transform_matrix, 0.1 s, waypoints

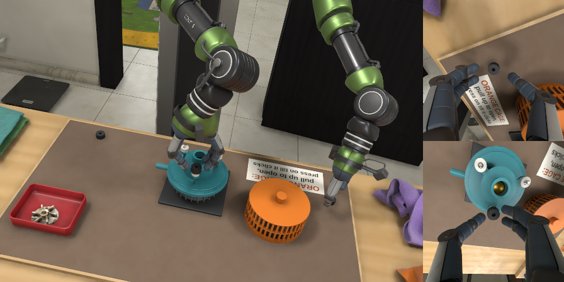R 536 -50 139, -1 11 -99, -11 99 11, 27, tips 0 -23 145, 12 22 147, -12 21 146. L 540 292 51, -8 6 -99, 76 -64 -10, 50, tips 0 34 145, 12 -33 147, -12 -33 146. Base. Camera 1149 -153 740, -74 16 -65, 10 99 12
right matrix: -0.993 -0.114 -0.012 0.536 -0.115 0.987 0.111 -0.050 -0.001 0.112 -0.994 0.139; gripper: 0.027; thumb: 0.000 -0.023 0.145; index: 0.012 0.022 0.147; middle: -0.012 0.021 0.146
left matrix: 0.640 0.764 -0.080 0.540 0.768 -0.638 0.061 0.292 -0.004 -0.101 -0.995 0.051; gripper: 0.050; thumb: 0.000 0.034 0.145; index: 0.012 -0.033 0.147; middle: -0.012 -0.033 0.146
base: 0.000 0.000 0.000

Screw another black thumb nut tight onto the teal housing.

right matrix: -0.606 -0.790 -0.087 0.536 -0.795 0.603 0.067 -0.049 -0.001 0.110 -0.994 0.136; gripper: 0.028; index: 0.012 0.021 0.146
left matrix: 0.640 0.764 -0.080 0.540 0.768 -0.637 0.062 0.292 -0.004 -0.101 -0.995 0.051
